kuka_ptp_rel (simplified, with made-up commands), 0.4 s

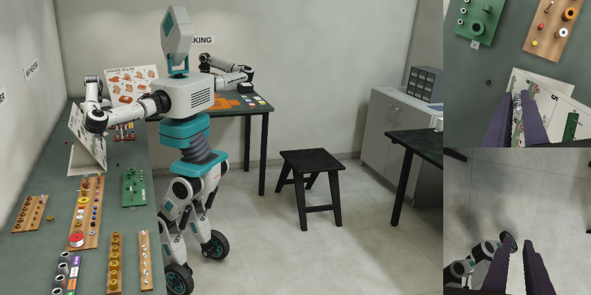R joints 87 109 -70 117 -77 107 -125, 242 -498 182, -6 6 -100, -70 -71 0, 19. L joints 74 89 -51 131 -74 109 28, 284 370 197, -2 2 -100, 29 96 1, 14. Torso joints 328. Base. Camera -1164 1577 899, 48 -78 -39, -85 -53 1

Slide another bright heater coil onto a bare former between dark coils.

R: PTP_REL {A1 2.14, A2 -0.37, A3 -0.91, A4 -0.15, A5 -0.11, A6 1.30, A7 0.28}
L: PTP_REL {A1 11.49, A2 -21.49, A3 -12.33, A4 -3.56, A5 -2.25, A6 0.95, A7 10.33}
L: GRIP(11.8)
SET_torso({t1 -3.2})
